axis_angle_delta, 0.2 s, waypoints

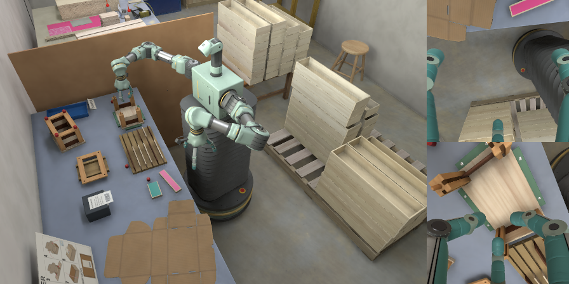R 427 -457 164, 4 -6 -100, -29 95 -7, 38, tips 0 -27 146, 23 14 147, -23 14 147. L 382 353 319, 0 0 -100, 24 -97 0, 142, tips 0 82 147, 71 -41 147, -71 -41 147. Base. Camera 911 1228 1444, -40 -57 -72, -82 58 0

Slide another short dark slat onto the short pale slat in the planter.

right position: 1.5 9.7 -1.4; rotation: 0.04 0.06 1.00 20.3; gripper: 3.8; thumb: 0.0 -0.1 -0.1; index: 0.0 0.0 0.0; middle: -0.1 0.0 0.0
left position: 0.0 0.0 0.0; rotation: 0.01 -0.53 -0.85 0.5
base: 0.0 0.0 0.0
